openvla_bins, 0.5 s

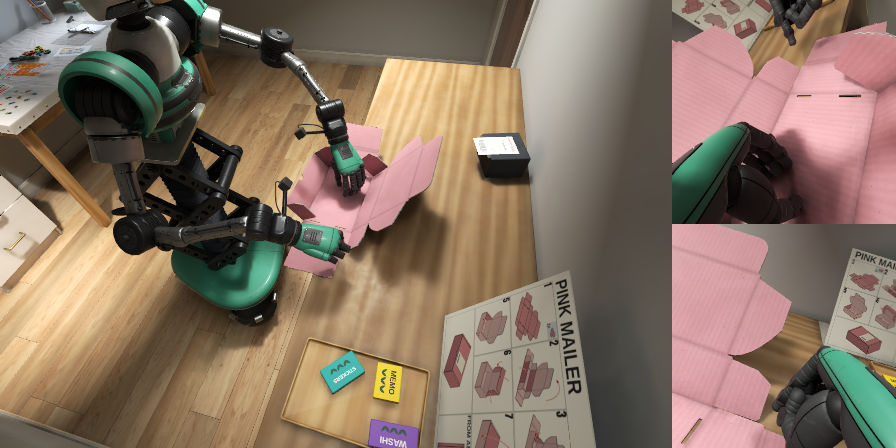R 10 52 889, 39 30 87, 89 11 -44, 0, tips 21 44 80, 17 46 124, 6 44 74, -10 40 66, -22 39 60. L 21 -109 1067, 0 63 77, -47 -68 56, 30, tips 15 -24 125, 21 -70 126, 4 -69 125, -12 -71 122, -27 -72 109. Base. Camera 1591, -6 -61 -79

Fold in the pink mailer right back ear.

156 138 129 131 133 132 0 128 128 128 128 128 128 128 128 128 128 128 128 128 128 128 128 128 128 128 128 128 106 128 128 128 128 128 128 127 127 127 128 128 128 128 128 128 128 128 128
